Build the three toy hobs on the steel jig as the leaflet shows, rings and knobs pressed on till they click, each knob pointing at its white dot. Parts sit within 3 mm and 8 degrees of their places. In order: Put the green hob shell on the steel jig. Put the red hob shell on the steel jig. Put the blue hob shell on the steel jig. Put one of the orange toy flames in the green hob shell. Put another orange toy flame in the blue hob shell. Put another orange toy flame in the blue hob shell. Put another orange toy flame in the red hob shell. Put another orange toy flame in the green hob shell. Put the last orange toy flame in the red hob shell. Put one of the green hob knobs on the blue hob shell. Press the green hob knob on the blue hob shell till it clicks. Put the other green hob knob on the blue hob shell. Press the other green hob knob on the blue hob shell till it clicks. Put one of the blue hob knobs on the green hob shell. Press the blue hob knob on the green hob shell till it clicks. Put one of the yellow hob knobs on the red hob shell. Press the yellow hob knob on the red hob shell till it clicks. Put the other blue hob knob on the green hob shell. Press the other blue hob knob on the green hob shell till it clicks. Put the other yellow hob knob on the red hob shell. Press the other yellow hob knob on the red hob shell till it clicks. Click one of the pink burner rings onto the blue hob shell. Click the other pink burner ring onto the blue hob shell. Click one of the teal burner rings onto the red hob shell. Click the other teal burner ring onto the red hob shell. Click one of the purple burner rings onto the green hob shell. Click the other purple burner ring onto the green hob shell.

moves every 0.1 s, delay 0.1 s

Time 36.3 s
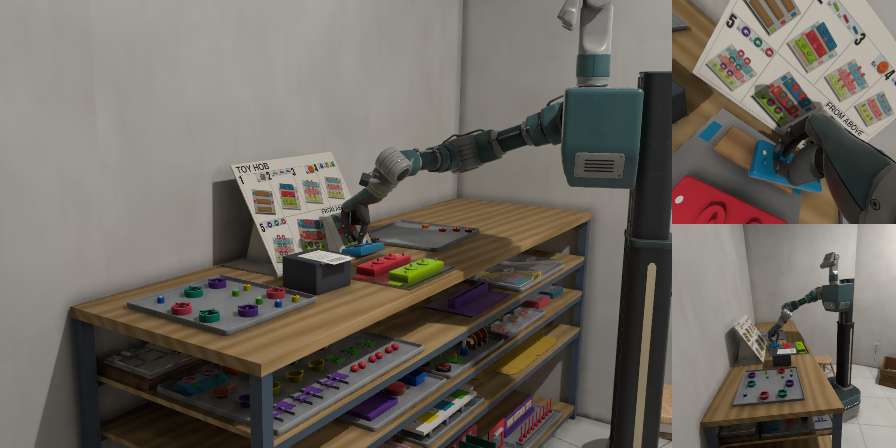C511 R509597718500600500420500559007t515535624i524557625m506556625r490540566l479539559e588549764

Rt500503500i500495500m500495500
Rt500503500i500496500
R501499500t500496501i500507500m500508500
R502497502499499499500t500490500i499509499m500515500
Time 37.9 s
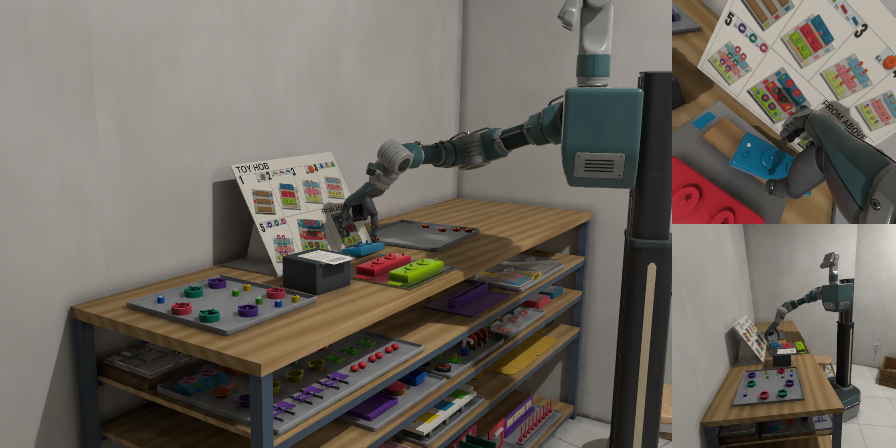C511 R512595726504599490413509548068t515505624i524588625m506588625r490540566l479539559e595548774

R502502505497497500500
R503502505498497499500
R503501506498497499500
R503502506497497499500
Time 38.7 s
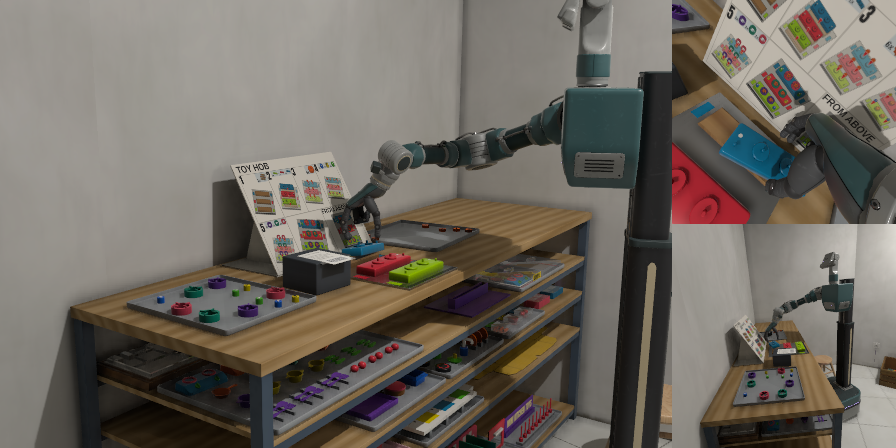C511 R514597731507598482409514539068t515505624i524588625m506588625r490540566l479539559e601548779

hold
hold
R501509498
R502517497
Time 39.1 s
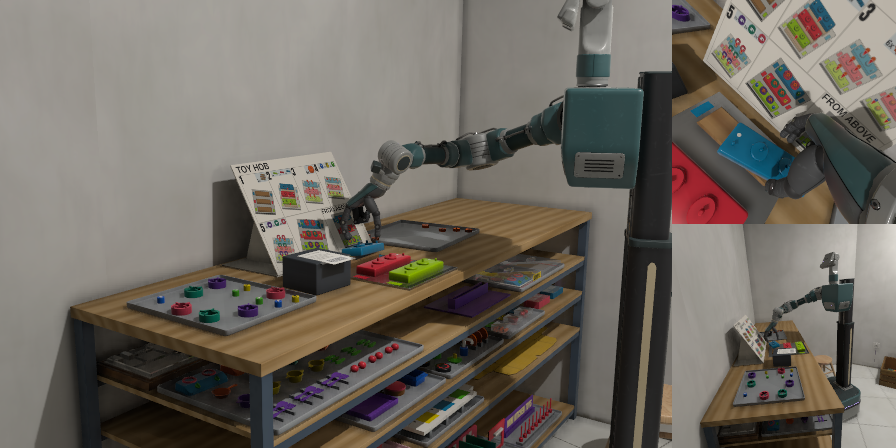C511 R514598731507598482409514538068t515505624i524588625m506588625r490540566l479539559e601548780

R503520496e500506497
R502517496
R501510497
hold
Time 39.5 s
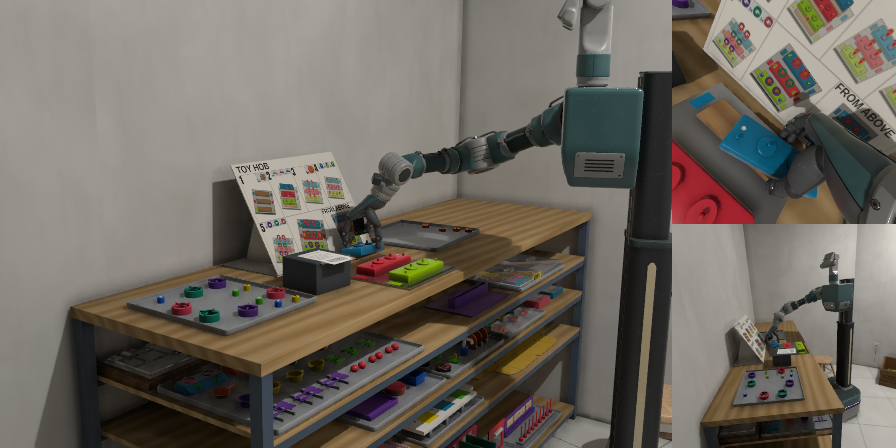C511 R515606730508598482409514538068t515505624i524588625m506588625r490540566l479539559e602551779

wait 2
Rt500506500i500495500m500495500
hold
Ri500495500m500495500
Rt500505500i500495500m500495500
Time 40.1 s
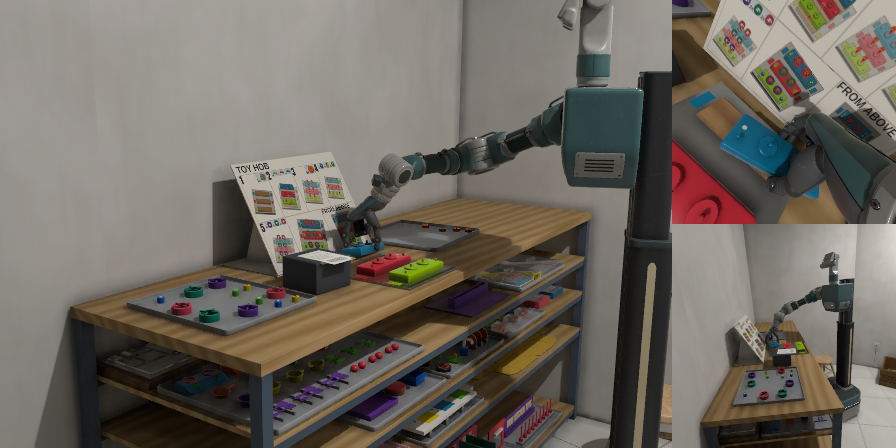C511 R514606730508598482409514539059t515510624i524584625m506584625r490540566l479539559e602551779

Ri500495500m500495500
Rt500499500i500499500m500499500
Rt501508500i500497500m500497499r500500499l500500499
Rt501518498i499493499m500493498r500500497l501500497
Rt502525496i499489499m500489498
Rr500500497l501501497
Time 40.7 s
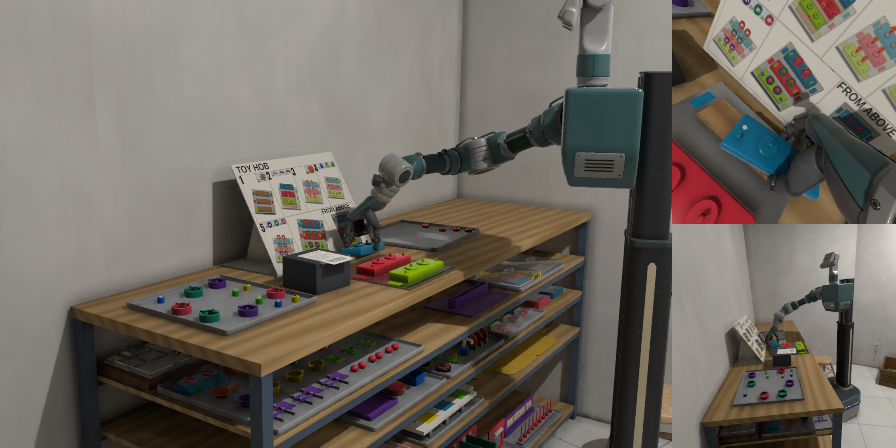C511 R514606730508598482409514539054t515512625i524581625m506581625r490540565l479539558e602551779

R501496499501500500500t501524496i499487499m499487498r500500497l501500497
R501490498502501500500i499487498m499487497l500500498
R499486495504503501500r500500497l500500498
R497487490507506502500
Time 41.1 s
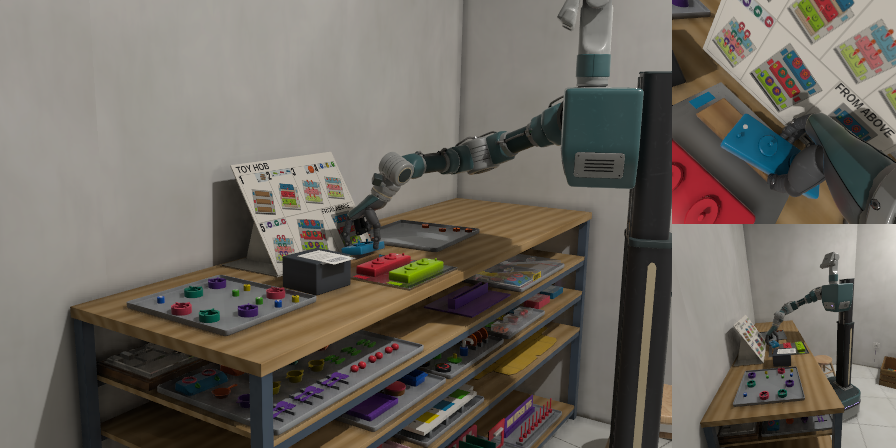C511 R515604730507598483409514539053t515513624i523581626m506581625r490540561l479539555e601551779

R495491484509508503500r500501497l500501498
R492496479510510503500
R490499477509510503500
R490499477506510502500r500501498l500501499
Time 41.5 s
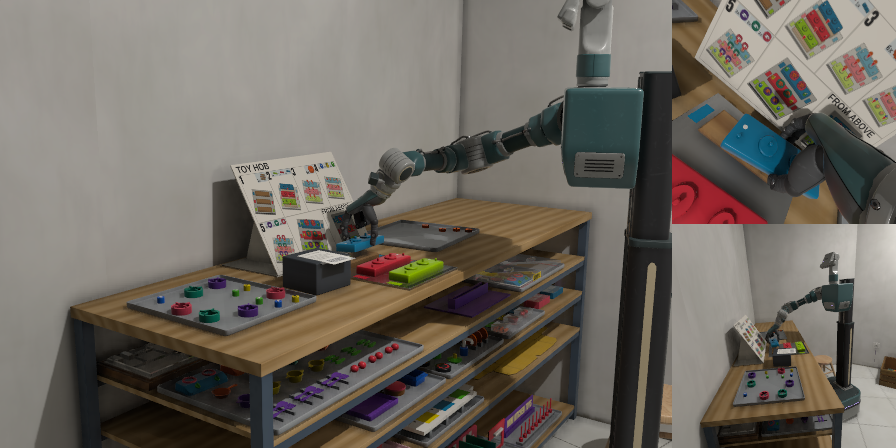C511 R512601725503600494414505550052t515513624i523580625m506580625r490541558l479540553e594550772

R492502480504508502500
R493507484502504501500e488501482
R496508490r499502499l500501499
R499503495
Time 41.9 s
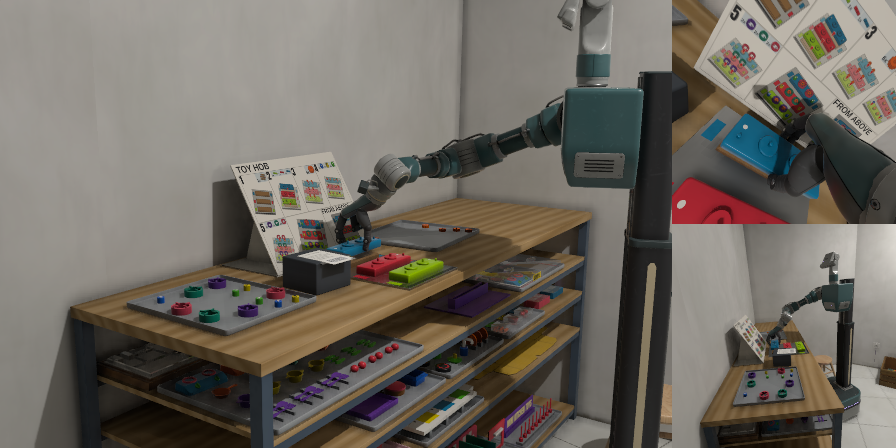C511 R508602717500600500420500560052t515513624i523580625m506580625r490541556l478541552e587552762

hold
hold
hold
R501502500
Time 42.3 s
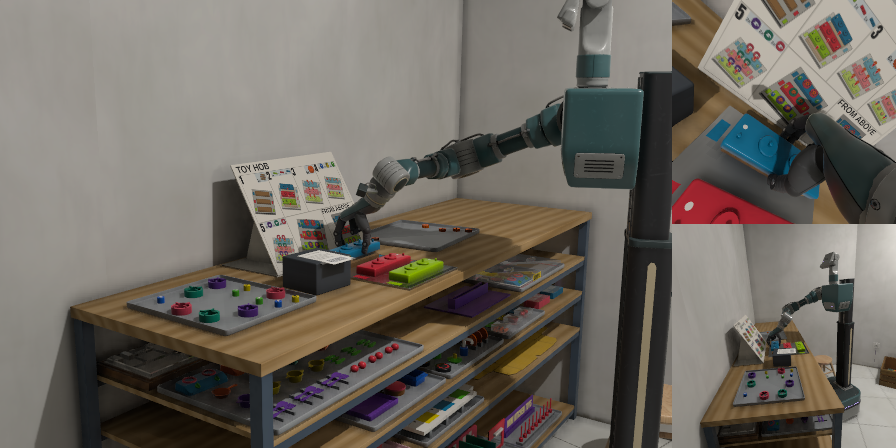C511 R507603716500600500420500560052t515513624i523580625m506580625r490543556l478542551e587552761

R501504500
R501505500
R501505499
R501506499
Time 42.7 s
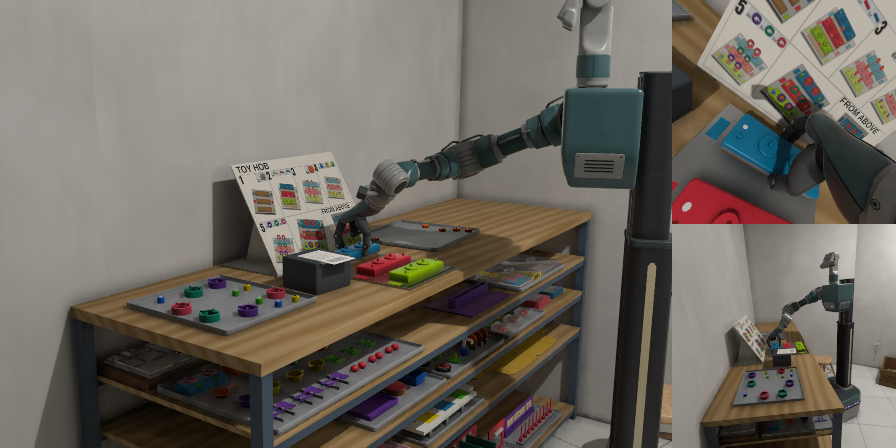C511 R508605716500600500420500560052t515513624i523580625m506580625r490543556l478542551e587552761

R501507499
R501508499
R501509499
hold
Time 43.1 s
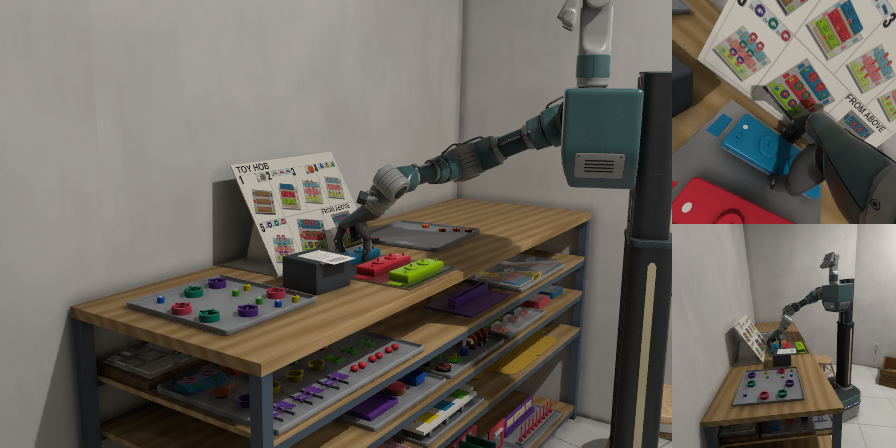C511 R508608716500600500420500560052t515513624i523580625m506580625r490543556l478542551e587554760

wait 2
Rt500518497i500491499m500491498
Rt500506500i500497500m500497500
R500499499t500499500i500501500m500501500
Rt500499500i500501500m500501500
Rt500499500i500502500m500502500
Rt500499500i500502500m500502500
Rt500495500i500506500m500505500r500499501l500499501
R501498499t500494500m500506500r500499502
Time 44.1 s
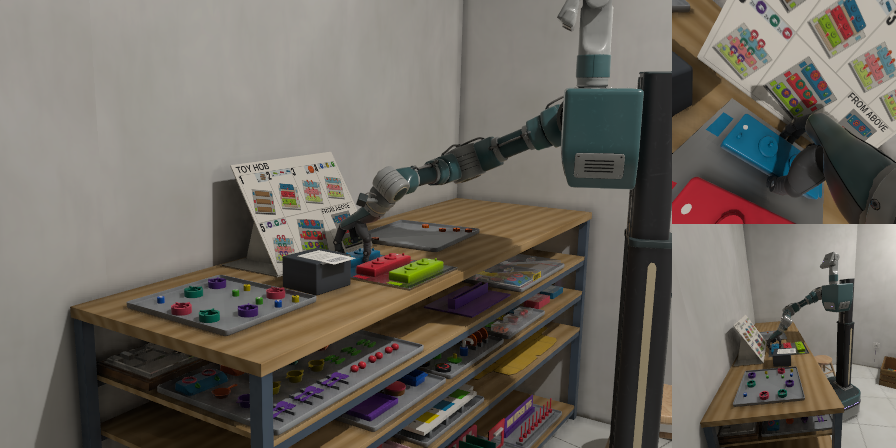C511 R508609716500600500420500560058t515510625i524583625m506583625r490543556l478542551e588555760

R501490499t500496500r500498506l501498505
R501481499m500502500r500499504l501499503
R501478499r501497504l501499506
R500481499r500498503
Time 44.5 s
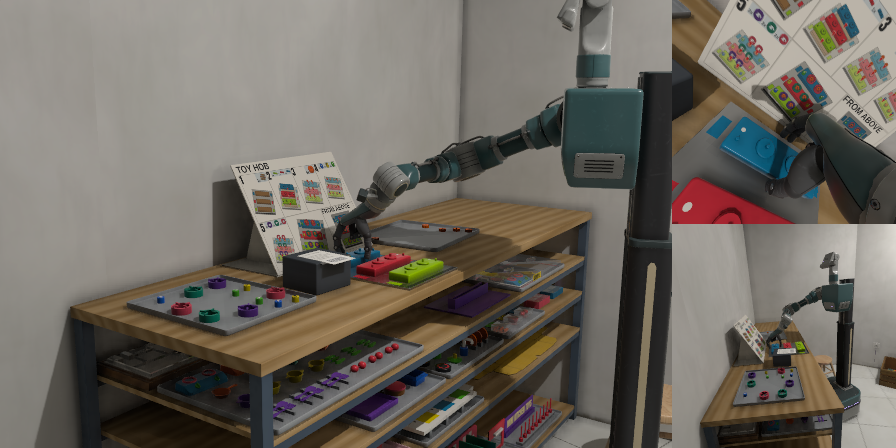C511 R508605716500600500420500560068t515505625i524588625m506588625r490541561l478540555e587553761

R500488499r500499503l500499504
hold
Rr500501502
hold
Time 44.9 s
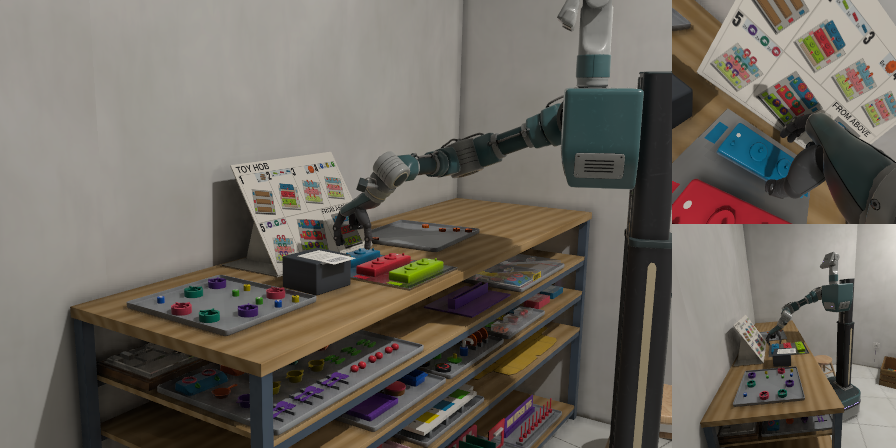C511 R508600716500600500420500560068t515505625i524588625m506588625r490539564l478539559e587551761

R501499500t500502500i500497500m500497500r500501502l501500500
R504492505t500508500i500491500m500492500e502494507
R508486513500499500500t500511500i500487500m500488500e506491515
R516489527500498500500t500511500i500488500m500488500e517493528
R522496540500497500500t500510500i500494500m500489500e528496537
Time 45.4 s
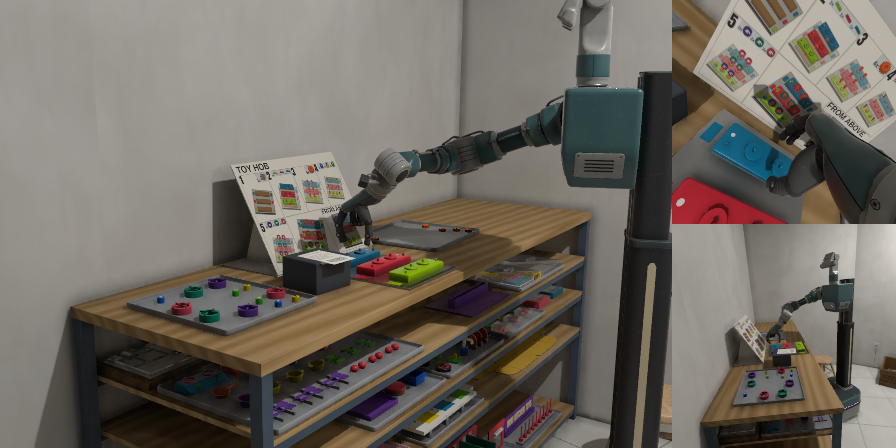C511 R509597719500600500419500559054t515511625i524579625m506581625r490540566l479539560e588549765

R525499546500496500500t500509500i500495500m500495500e534496540
R526499547500496500500t500500499i500498500e538495539
R526500546500496499500t501507498i500493499m500495498r500500498l500500499e540494536
R526500546500496499500t500499500i500500501m500499500r500499500l500500501e541491533
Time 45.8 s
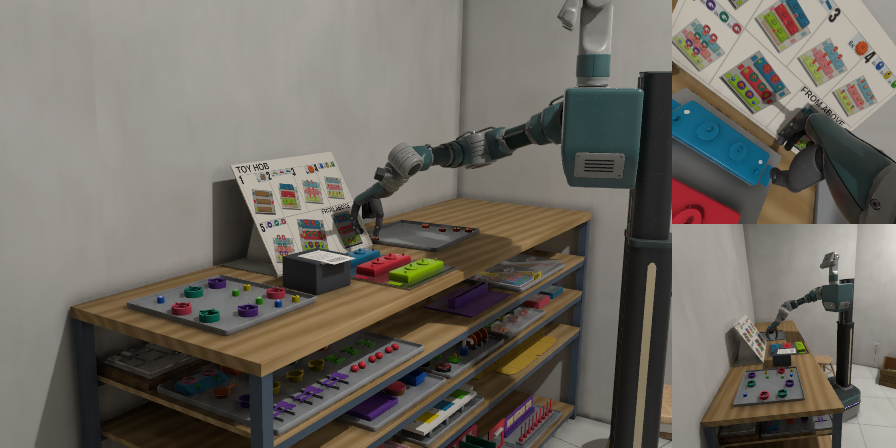C511 R519596738499600500417499555035t515521624i524571625m506571625r490540566l479539560e602547781

R526500546500496500500t501508499i500497499m500496499r500500499l500500499e543490530
R526500547500496500500t500499501i500501500m500501501r500500501l500500501e544488527
R526499547500496500500t500502500i500498500m500499500l501500500
R526499547500497500500t499498501i500502501m500502501l500500501
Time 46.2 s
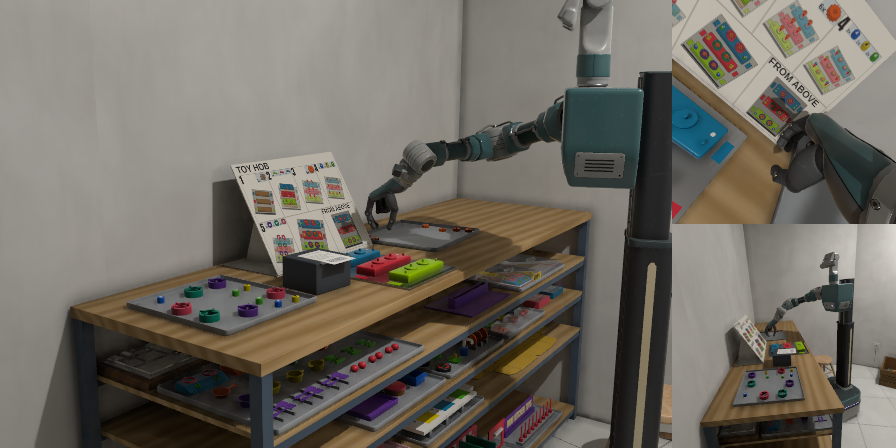C511 R530596758500600500413500550028t516526624i524568625m506568625r490540565l479539559e620543794

R526500547500497500500
R525500547500496500500
R525499547500496500500
R526499547500496500500
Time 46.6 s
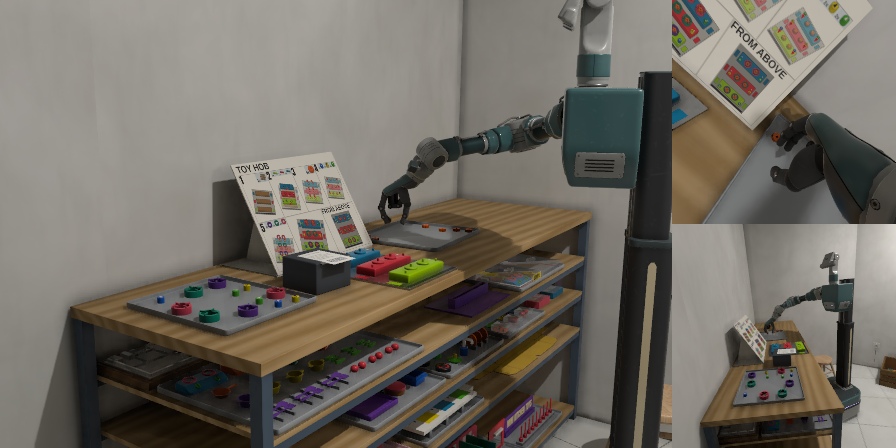C511 R541596779500600500411500545031t515524625i524570626m506570626r490540566l478539560e639537801

R526499547500497500500
R526499547500497500500
R525499546500496500500
R526499547500496500500
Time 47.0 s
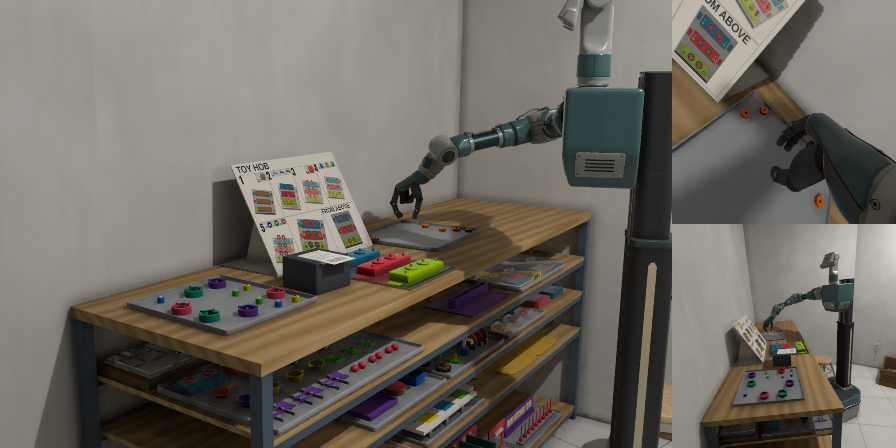C511 R552596800500600500408500540031t515523625i524570626m506570626r490540566l478539560e655531804

R526499547500496500500
R525500546500496500500
R524505543500497500500
R522511538500497500500
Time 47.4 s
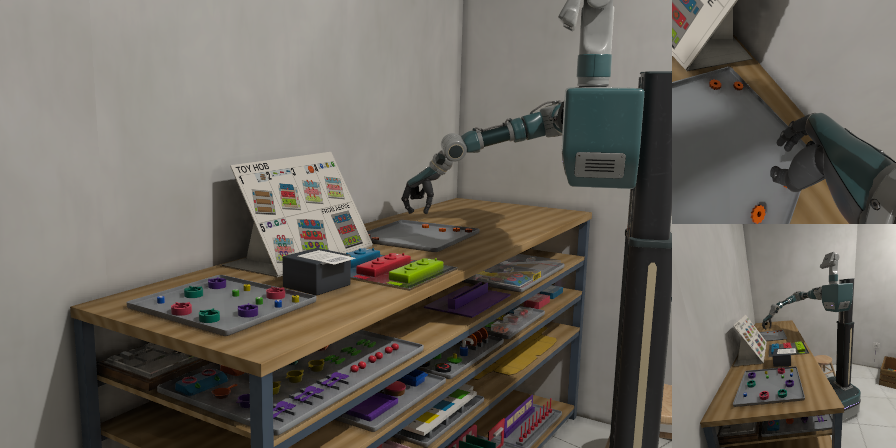C511 R562596820500600500406500534031t515523625i524570626m506570626r490540566l478539560e665526804

R515518526
R508521512501498500500
R503514502
R501504499
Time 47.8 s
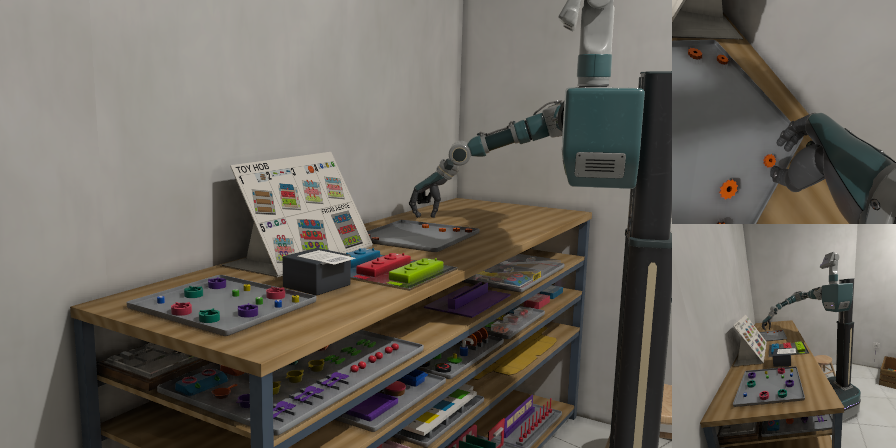C511 R569604833500600500405500531031t515523625i524570626m506570626r490540566l478539560e666526803

hold
hold
hold
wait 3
R501505497
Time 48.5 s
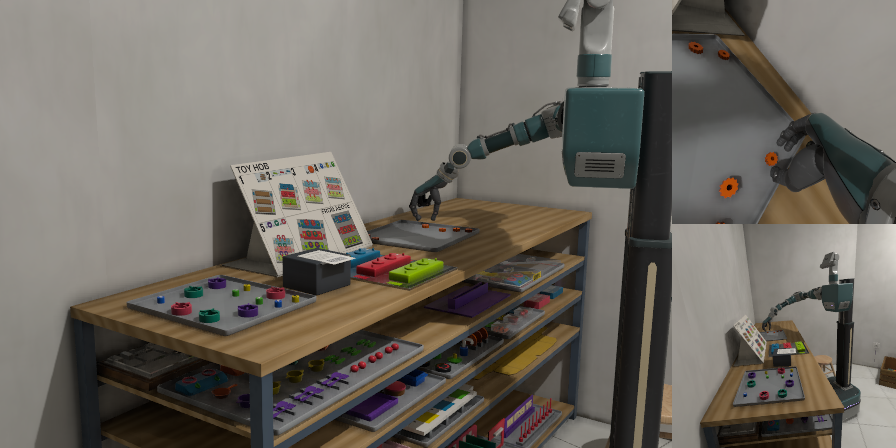C511 R569605833500600500405500531031t515523625i524570626m506570626r490540566l478539560e666527803

R500510497
R500512498
R500510498
R501506498
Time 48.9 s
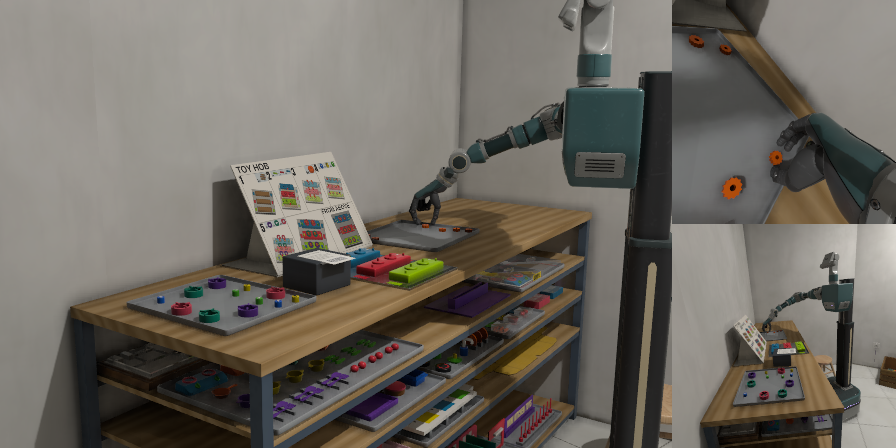C511 R569609833500600500405500531031t515523625i524570626m506570626r490540566l478539560e665528803

hold
hold
Rt500504500i500496500m500497500
Rt500506500i500494500m500494500
Rt500506500i500493500
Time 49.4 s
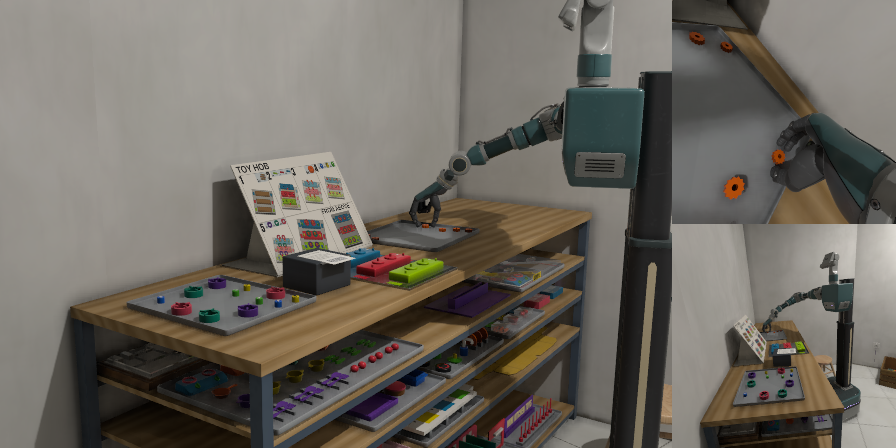C511 R569610833500600500405500531030t515524625i524569626m506569626r490540566l478539560e664528803

Rt500505500i500493500m500494500
Rt500505500i500493500m500494500
Rt500501500i500497500m500494500
Rt501503499i500497499m500499499
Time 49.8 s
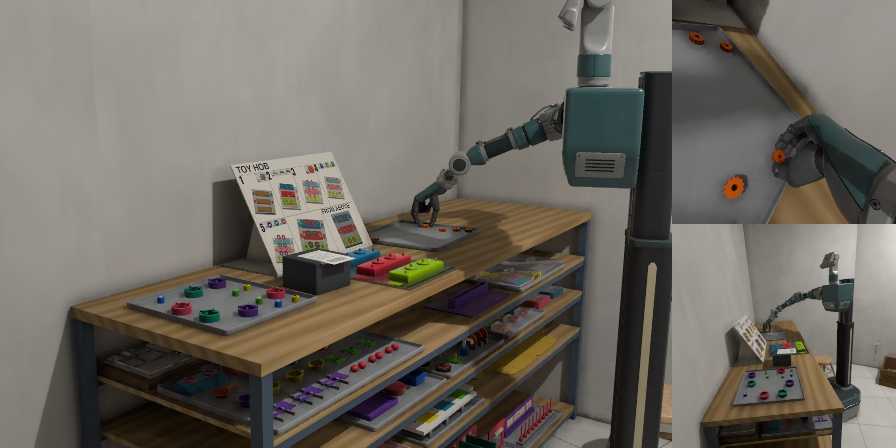C511 R569610833500600500405500531017t515530625i524562626m506562626r490540566l478539560e664528803

Rt501508498i499495498m500498498r500500499l500500498
R500497498t501510497m500498498r500500497l501500497
R500486498m500497499
R499474496i499495499r500500497l501501497
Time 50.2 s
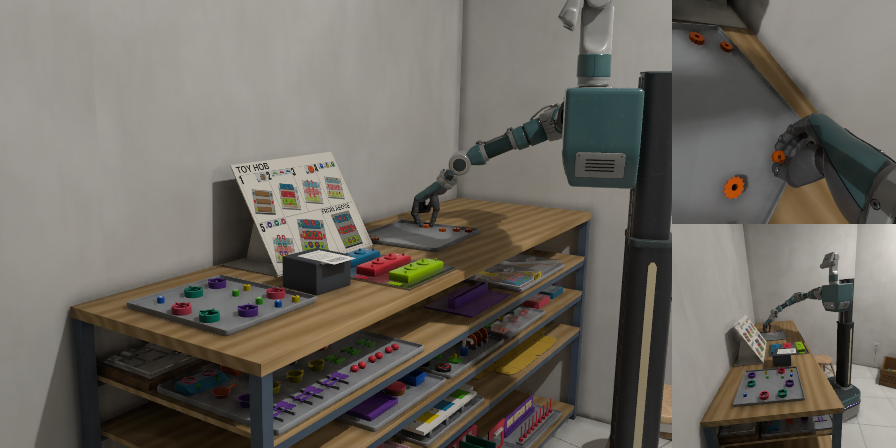C511 R569610833500600500405500531015t515530625i524561626m506561625r490540565l479539558e664528803

R495468488r500500497
R490468478500501500500i499494498r500500497l500500498
R483480465r500500497l500500498
R478492455e488502502
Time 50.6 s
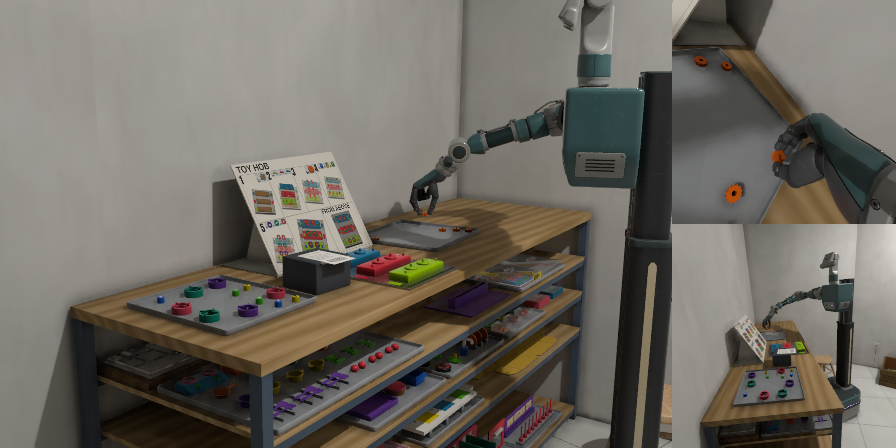C511 R567598828500600500405500531015t514531624i524561626m506561625r490540561l479540555e667525803

R475499450
R475498451500501500500t502508498r500501498l500501498
R477500450
R477500451
